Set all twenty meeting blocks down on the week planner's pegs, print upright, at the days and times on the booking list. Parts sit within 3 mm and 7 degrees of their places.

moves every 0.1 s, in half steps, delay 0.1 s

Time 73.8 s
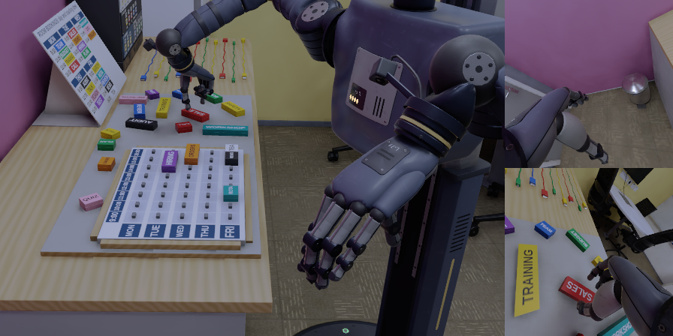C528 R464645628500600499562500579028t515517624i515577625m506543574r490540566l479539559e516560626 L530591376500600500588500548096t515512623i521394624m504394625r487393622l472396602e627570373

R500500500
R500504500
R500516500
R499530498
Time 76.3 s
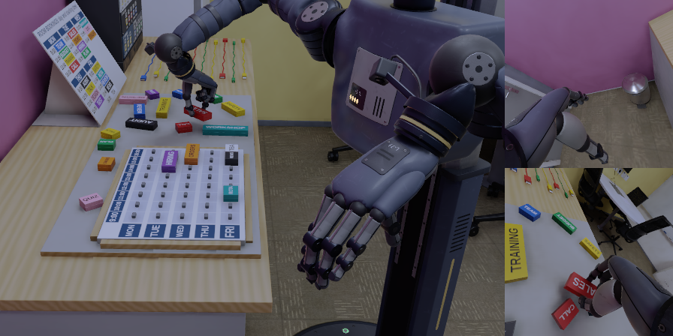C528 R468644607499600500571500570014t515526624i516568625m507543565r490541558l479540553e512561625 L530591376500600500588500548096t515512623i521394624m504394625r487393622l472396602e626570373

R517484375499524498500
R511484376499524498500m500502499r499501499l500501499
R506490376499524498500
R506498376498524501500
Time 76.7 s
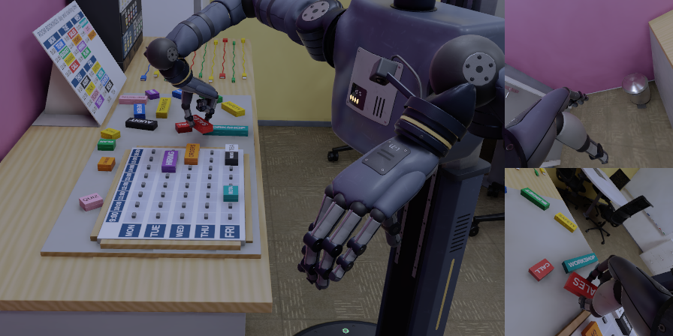C528 R471640580500600501583500556015t515526624i516568625m507545563r490542556l478541551e501570620 L531591375500600500588500548096t515512623i521394624m504394625r487393622l472396602e626570373

R502502376498524501500e429544444
R497500376499524498500e429544435
R492498374499524498500e432546427
R490502375497524499500e438542422
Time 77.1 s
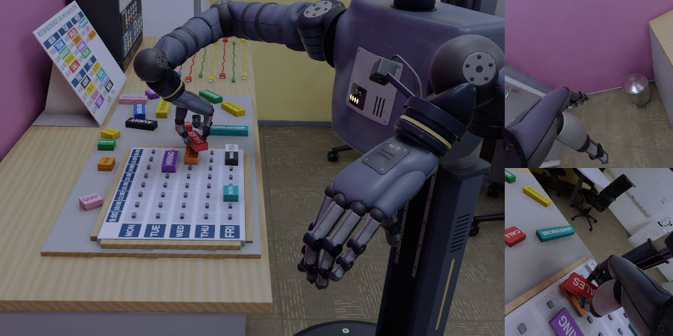C528 R470640553500600501591500541015t515526624i516568625m507545563r490542556l478541551e486580608 L531591375500600500588500548096t515512623i521394624m504394625r487393622l472396602e626570373

R487502377498524501500e442534417
R482500377498524501500
R480500376498522501500
R475500376498522501500e456506404
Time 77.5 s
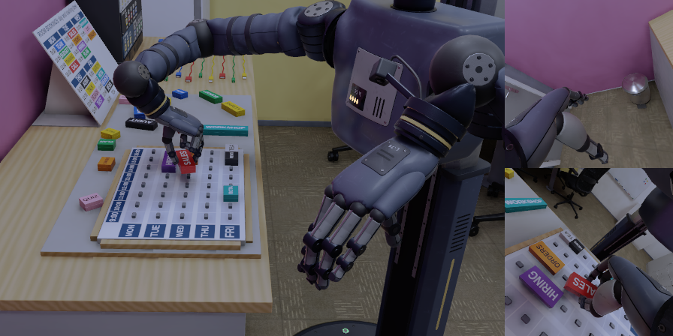C528 R466640525500600501597500524015t515526624i516568625m507545563r490542556l478541551e472589590 L531591375500600500588500548096t515512623i521394624m504394625r487393622l472396602e626570373

R472504378498524501500e462498403
R469506381498524501500
R474510405498518501500
R480512434498512501500
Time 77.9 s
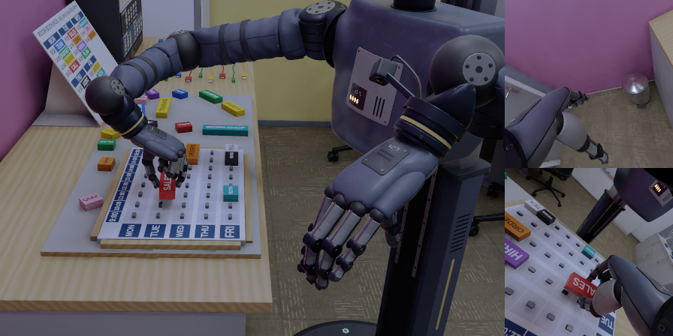C528 R460641499501600501600499507015t515526624i516568625m507545563r490542556l478541551e463591568 L530591375500600500588500548096t515512623i521394624m504394625r487393622l472396602e626570373

R487508466
R495502491499502503500
hold
hold
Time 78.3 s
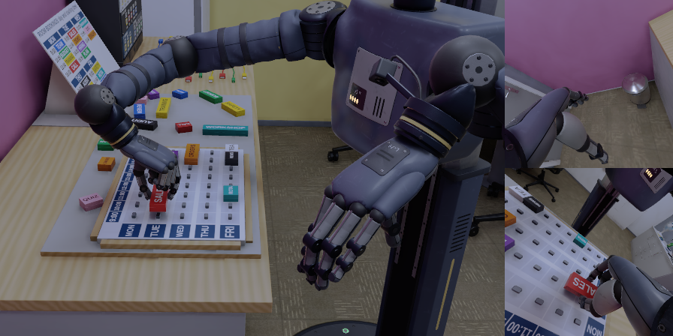C528 R458642493500600501600500503015t515526624i516568625m507545563r490542556l478541551e462592560 L530591375500600500588500548096t515512623i521394624m504394625r487393622l472396602e626570373

R498506501498502501500
R497514499500504500500
R497520499
R500524500
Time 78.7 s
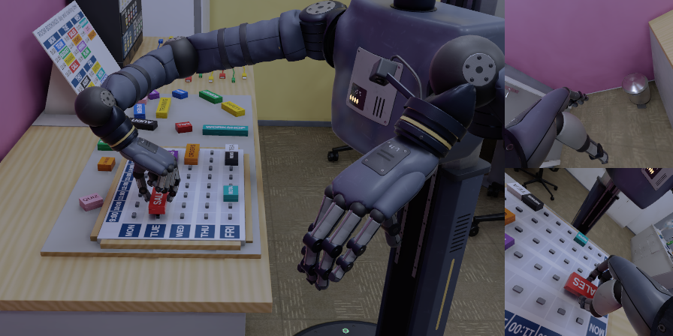C528 R458644493500600500600500501015t515526624i516568625m507545563r490542556l478541551e462592560 L530591375500600500588500548096t515512623i521394624m504394625r487393622l472396602e626570373

R500522500
R500518500
Rt502513497r500501499
hold
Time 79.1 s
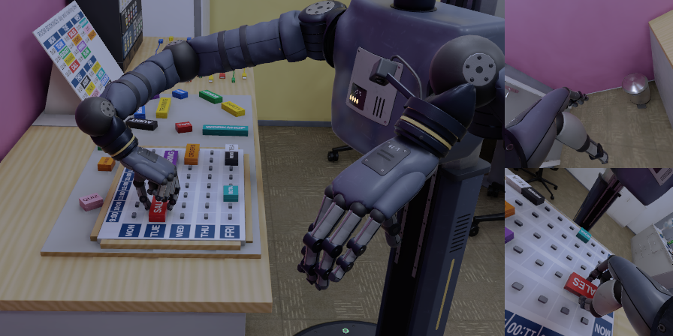C528 R457649493500600500600500501015t515526624i516568625m507545563r490542556l478541551e463594559 L531591375500600500588500548096t515512623i521394624m504394625r487393622l472396602e627570373

hold
R501502502t502510498i501490498
Rt500503499i500497499
Rt500499500i500501500
R500500500t500498500i500502500
R500492500t500497500i500503500
R500484500t500496500i500504500
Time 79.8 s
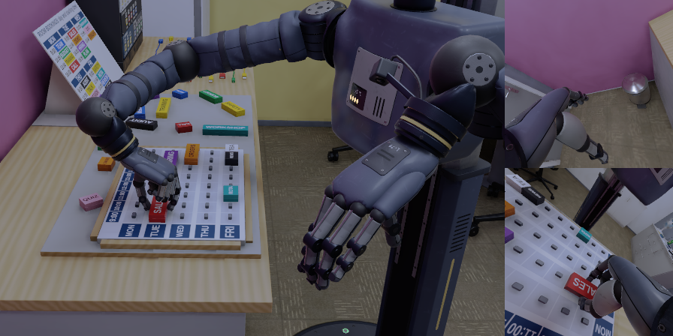C528 R458649493500600501600500501019t515524624i515570625m507545563r490543556l478542551e463594559 L531591375500600500588500548096t515512623i521394624m504394625r487393622l472396602e627570373

R500474500t500494500i500506500m500499505r500498504l500499504
R496470502500502500500m500498507r500499503l500499503
R480474505500514500500m500498507r500498506l501498505
R458482510499530498500m500500506r500499504l500500503
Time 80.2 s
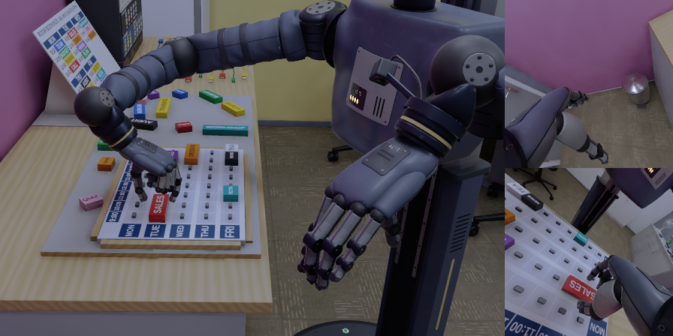C528 R457643493500600501600500499027t514518624i515576625m507544568r490541559l478540554e462592560 L531591375500600500588500548096t515512623i521394624m504394625r487393622l472396602e626570373

R424488518499554498500m500500504l500500503
R395494527500574500500m500500503r500500502l500500503
R383504530499580503500r500500502l500500502
R387512528499580503500r500500502l501500501
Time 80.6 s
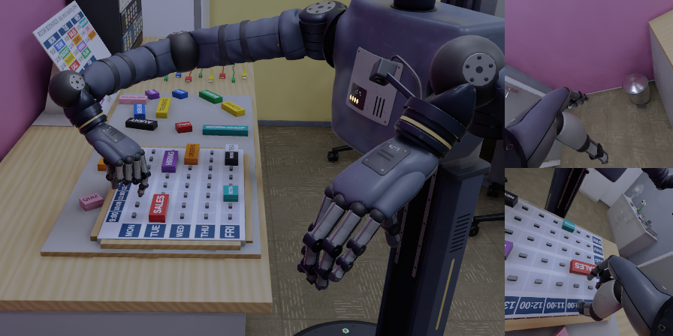C528 R438641498501600500589500455027t515518624i515576625m507543574r490540563l478540558e463590565 L530591375500600500588500548096t515512623i521394624m504394625r487393622l472396602e627570373

R410518521500566500500r500500502l501500501
R437522516500546500500r500500502
R466514508499524503500l500499501
hold
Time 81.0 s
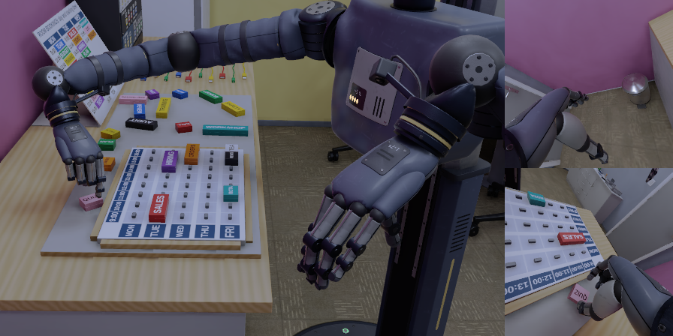C528 R421645503501600500562499422027t515517624i515576625m507543574r490540566l479540559e463591567 L530591375500600500588500548096t515512623i521394624m504394625r487393622l472396602e627570373

hold
hold
R502518499
R500534500
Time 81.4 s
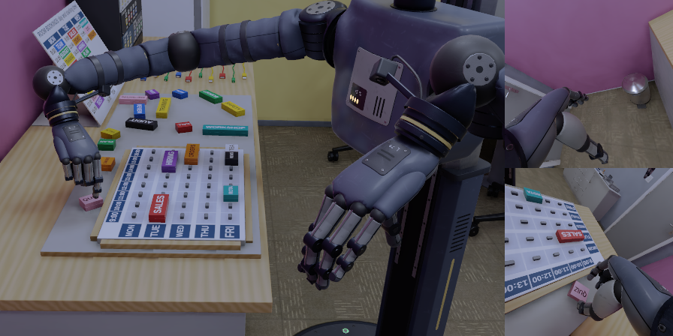C528 R420645503500600500561500421027t515517624i515576625m507543574r490540566l478539560e463591568 L531591375500600500588500548096t515512623i521394624m504394625r487393622l472396602e627570373

R500534500
R500524500
R502514499
hold
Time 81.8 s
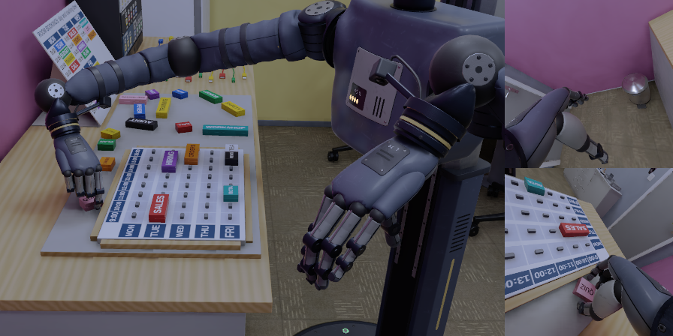C528 R420652503500600500561500421027t515517624i515576625m507543574r490540566l478539560e464593566 L530591375500600500588500548096t515512623i521394624m504394625r487393622l472396602e626570373

R500500500
hold
Rt501504500i500496500
Rt501512500i500488500
Rt500505500i500494500
Rt500505499i500495499m500500499r500500499l501500499
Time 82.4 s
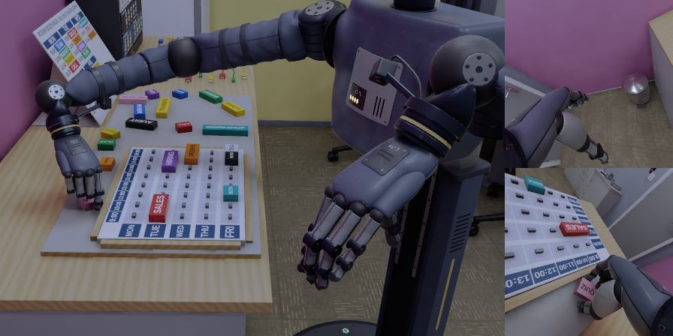C528 R420652503500600500561500421020t515522624i515572625m507543574r490540566l478539560e464594566 L530591375500600500588500548096t515512623i521394624m504394625r487393622l472396602e626570373

Rt500508498i501492498m500500497r500500497l501500497
Rt501514497i502487497
R500496500m500500497r500500497l501500497
R500474500t501513497i501487497m500500497r500500497l501501497
